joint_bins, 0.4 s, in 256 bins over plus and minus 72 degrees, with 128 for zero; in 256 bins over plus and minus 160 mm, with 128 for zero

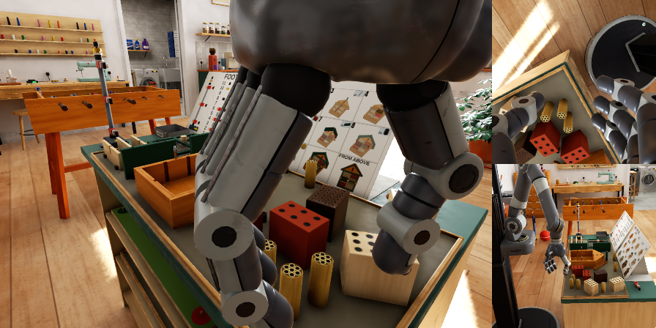R joints 11 16 -38 134 6 41 145, 316 -268 196, -2 1 -100, -81 59 2, 69, tips 0 -54 176, 30 38 178, 0 38 178, -30 38 178. Torso joints 767. Camera 186 -328 309, 67 65 -36, 69 -72 0

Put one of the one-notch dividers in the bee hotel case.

116 126 136 129 122 128 123 64 128 138 128 128 121 128 128 121 128 128 121 128 128
